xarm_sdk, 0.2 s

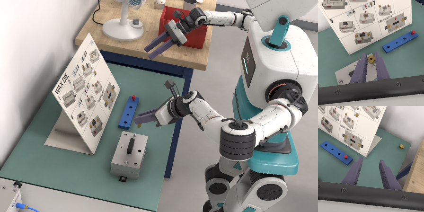R 486 -315 176, 72 26 -64, 34 -94 0, 48. L 496 109 160, 64 -36 -68, -50 -87 0, 21. Base. Camera 513 1241 1150, -5 -77 -63, -99 -3 13
right.set_servo_cartesian([486.1, -314.5, 176.1, -179.7, -49.9, 19.8])
right.set_gripper_position(316)
left.set_servo_cartesian([496.4, 109.3, 160.3, -179.8, -47.2, -29.8])
left.set_gripper_position(137)
base.move(0.0, 0.0, 0.0)

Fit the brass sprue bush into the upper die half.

right.set_servo_cartesian([486.1, -314.6, 175.8, -179.8, -49.9, 19.8])
left.set_servo_cartesian([489.9, 144.1, 144.3, -179.8, -47.2, -26.3])
left.set_gripper_position(3)
base.move(0.1, 0.0, 0.0)
